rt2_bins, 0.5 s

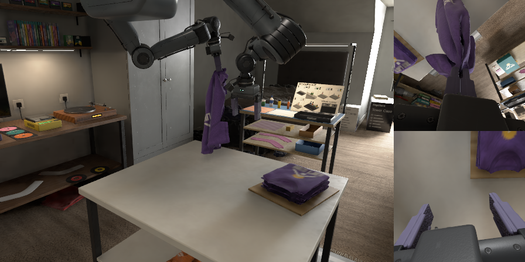R 332 -281 323, 14 -1 -99, -9 -100 0, 94. L 525 -22 483, 24 -10 -97, 80 58 13, 5. Base. Camera -669 -774 577, 77 57 -29, 60 -80 1

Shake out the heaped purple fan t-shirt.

0 128 128 128 127 129 128 0 127 128 92 123 131 146 255 128 128 128
